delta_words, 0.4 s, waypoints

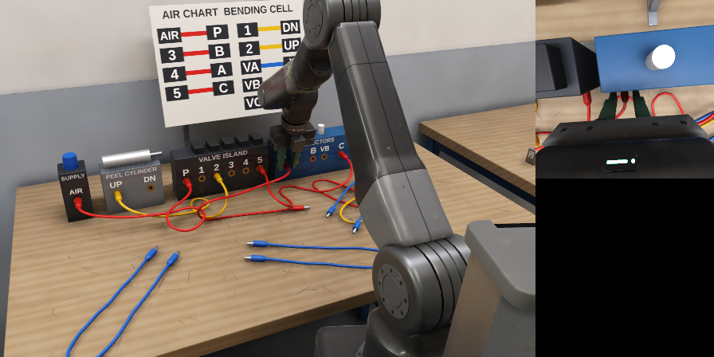R 60 577 1145, -10 97 24, 92 0 39, 28. Base. Camera 642, 1 48 88, 100 -2 0

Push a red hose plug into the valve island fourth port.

R right 11 up 59 near 31 cw 22
